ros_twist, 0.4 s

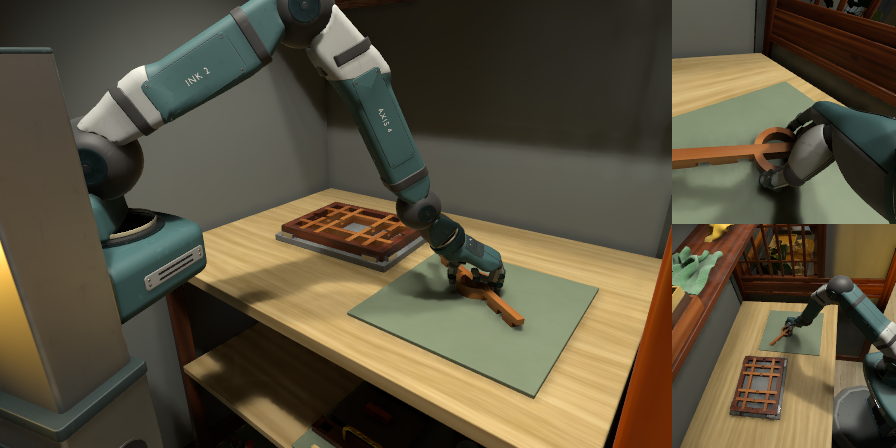R 453 -478 27, 43 8 -90, 8 -100 -5, 46, tips 15 6 125, 15 89 126, 6 44 71. Base. Camera -347 -526 452, 86 37 -36, 38 -92 -3

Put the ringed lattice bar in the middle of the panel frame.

twist: {linear: {x: 0.000, y: -0.001, z: 0.066}, angular: {x: 0.00, y: 0.00, z: 0.00}}
gripper: {position: 0.030}
thumb: {thumb_x: 0.000, thumb_y: 0.005, thumb_z: -0.002}
index: {index_x: 0.000, index_y: -0.006, index_z: 0.000}
middle: {middle_x: 0.000, middle_y: 0.000, middle_z: -0.013}
cmd_vel: {linear: {x: 0.000, y: 0.000}, angular: {z: 0.000}}
